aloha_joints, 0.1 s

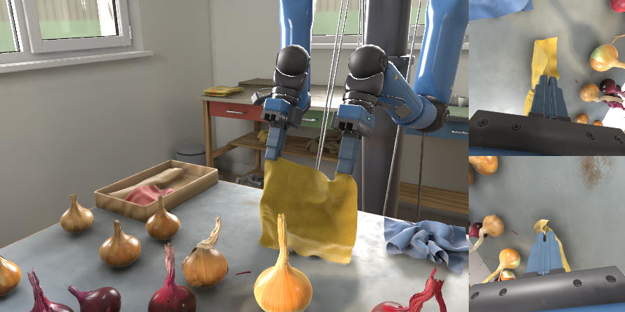R joints -28 8 116 -11 -102 -67, 501 -40 159, 41 1 -91, -91 0 -41, 2. L joints -14 3 122 -6 -101 -78, 499 134 160, 42 0 -91, 91 0 42, 2. Torso joints 656. Base. Camera 1262 435 452, -75 -58 -31, -60 80 -3
[-0.249, 0.053, 2.136, -0.109, -1.770, -1.362, 0.02, -0.488, 0.144, 2.022, -0.193, -1.779, -1.162, 0.02, 0.656, 0.000, 0.000, 0.000]

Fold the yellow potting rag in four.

[-0.285, 0.045, 2.183, -0.135, -1.751, -1.338, 0.03, -0.478, 0.118, 2.088, -0.219, -1.762, -1.185, 0.03, 0.656, 0.000, 0.000, 0.000]
